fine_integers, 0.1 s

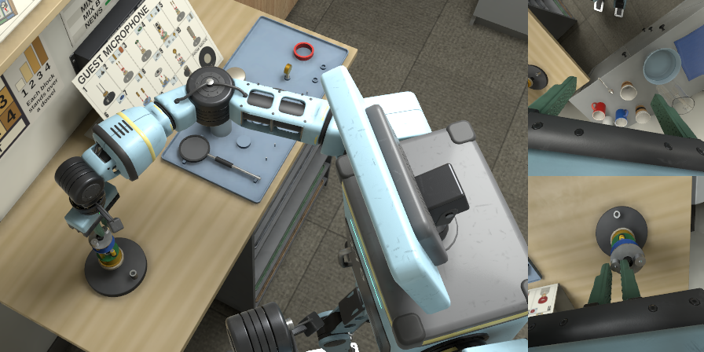R 581 -294 203, 1 0 -100, 71 71 0, 14. L 336 144 454, 0 0 -100, 0 100 0, 110. Base. Camera 388 359 1464, -12 -48 -87, -97 24 1
58130,-29391,20318,11970,28976,-31,1420,33629,14368,45396,4,31414,-21,11000,0,0,0

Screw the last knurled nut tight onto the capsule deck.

58132,-29390,20318,14329,27887,-39,0,33627,14380,45416,0,31414,-24,11000,10,5,1
